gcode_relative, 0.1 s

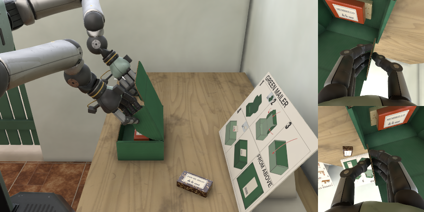R 608 -104 946, 68 14 -72, 0 98 19, 0, tips 0 -8 144, 23 5 146, 0 7 146, -23 9 147. L 604 114 945, 68 -12 -72, -4 98 -20, 0, tips 0 9 143, 23 -4 144, 0 -6 146, -23 -7 147. Base. Camera 717 -919 1465, -3 87 -50, 100 4 0

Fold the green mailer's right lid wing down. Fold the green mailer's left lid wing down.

T1 G91 G1 X-2.8 Y-0.1 Z-4.4 A0.6 B-2.5 C1.1 S0.5
T2 G91 G1 X-3.1 Y0.3 Z-4.1 A-0.4 B-2.4 C-1.1 S0.0
